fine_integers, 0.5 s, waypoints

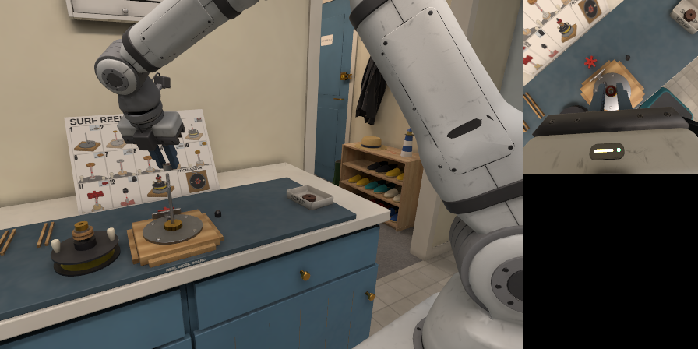R 607 240 201, 38 -33 -86, -66 -76 0, 21. Camera -42 404 381, 80 -50 -31, -53 -85 -1
60699,23986,20077,26859,-10030,7267,2058

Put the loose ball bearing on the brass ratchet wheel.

60804,24362,19564,26875,-10034,7283,0
